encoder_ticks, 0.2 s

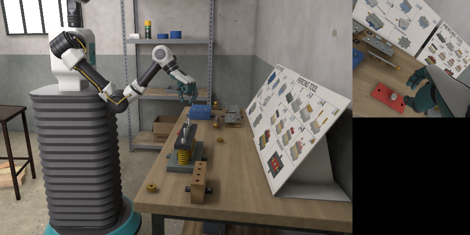R joints 38 -4 104 -15 -103 10, 553 -238 141, 0 0 -100, 96 -28 0, 22, tips 15 29 125, 24 66 125, 7 64 125, -10 40 66, -21 39 59. Torso joints 333. Base. Camera 534 -1414 411, -2 96 -28, 100 2 -1
2476,1999,3236,1883,877,2159,22,15,29,125,24,66,125,7,64,125,-10,40,66,-21,39,59,333,0,0,2048

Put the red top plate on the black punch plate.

2440,1998,3229,1884,919,2167,36,15,21,124,24,72,125,7,72,125,-10,40,66,-21,39,59,333,0,0,2048
